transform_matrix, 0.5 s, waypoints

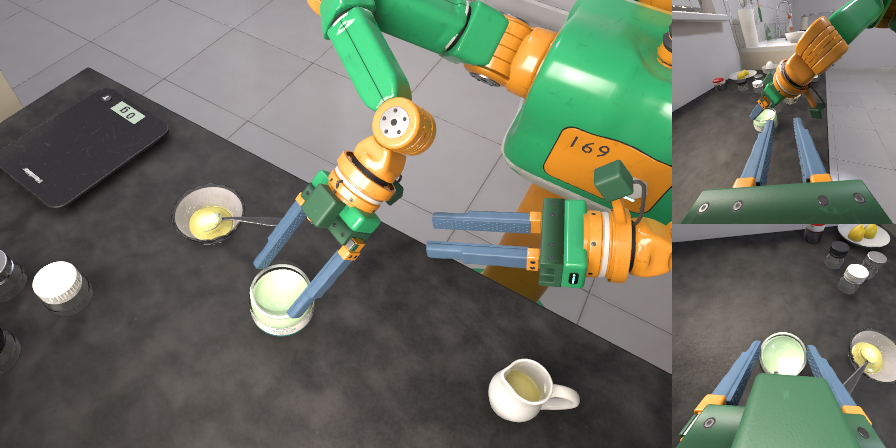R 444 -263 68, 65 -26 -72, -38 -93 -1, 67. L 335 -125 149, 28 -91 -31, -96 -29 0, 28. Camera 651 -68 577, -50 -30 -81, -55 84 3
right matrix: 0.662 -0.378 0.647 0.444 -0.275 -0.926 -0.259 -0.263 0.697 -0.006 -0.717 0.068; gripper: 0.067
left matrix: 0.094 -0.956 0.277 0.335 -0.294 -0.292 -0.910 -0.125 0.951 0.004 -0.308 0.149; gripper: 0.028

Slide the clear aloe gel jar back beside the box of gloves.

right matrix: 0.663 -0.378 0.646 0.496 -0.272 -0.926 -0.262 -0.296 0.697 -0.002 -0.717 0.078; gripper: 0.052
left matrix: 0.094 -0.956 0.277 0.335 -0.293 -0.292 -0.910 -0.125 0.952 0.004 -0.307 0.149
